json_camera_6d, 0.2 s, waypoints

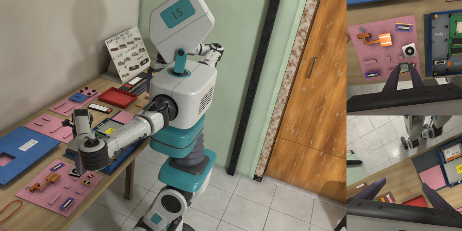R -78 -150 2027, -12 85 51, -84 19 -51, 128. L -388 225 1534, -12 85 51, 37 -44 82, 34. Base. Camera 1094, 12 -85 -51
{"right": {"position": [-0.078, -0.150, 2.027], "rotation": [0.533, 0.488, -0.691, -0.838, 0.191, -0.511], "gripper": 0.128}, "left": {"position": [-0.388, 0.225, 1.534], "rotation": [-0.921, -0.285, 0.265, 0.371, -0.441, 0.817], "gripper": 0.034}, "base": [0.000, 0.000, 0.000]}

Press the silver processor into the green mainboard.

{"right": {"position": [-0.078, -0.150, 2.027], "rotation": [0.533, 0.488, -0.691, -0.838, 0.190, -0.512], "gripper": 0.128}, "left": {"position": [-0.391, 0.193, 1.586], "rotation": [-0.915, -0.293, 0.277, 0.386, -0.436, 0.813], "gripper": 0.023}, "base": [0.000, 0.000, 0.000]}
